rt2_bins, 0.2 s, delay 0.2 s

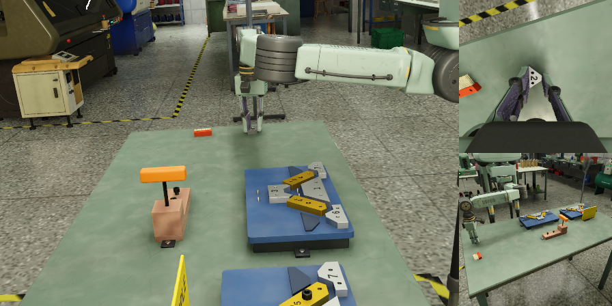R 645 -344 26, 0 1 -100, -97 23 0, 24. Base. Camera 632 1030 446, 6 -94 -34, -100 -4 -7

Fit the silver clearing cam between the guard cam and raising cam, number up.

0 125 151 142 118 120 166 225 128 128 128
